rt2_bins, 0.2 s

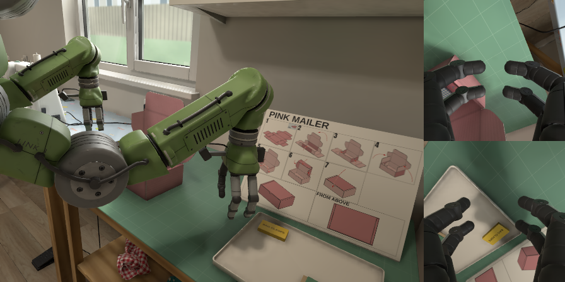R 437 -338 101, 2 0 -100, 62 78 2, 62, tips 19 -39 146, 18 39 147, -18 38 146, -18 -38 146. L 404 228 133, 10 3 -99, 48 87 8, 21, tips 19 19 131, 18 -18 130, -18 -19 130, -18 19 130. Base. Camera 8 -584 417, 75 57 -33, 63 -77 9

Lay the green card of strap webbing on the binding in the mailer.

0 126 84 125 128 128 87 130 128 128 128 128 128 128 128 128 128 128 128 128 128 128 128 128 128 128 211 128 128 128 128 128 128 128 128 128 128 128 128 128 128 128
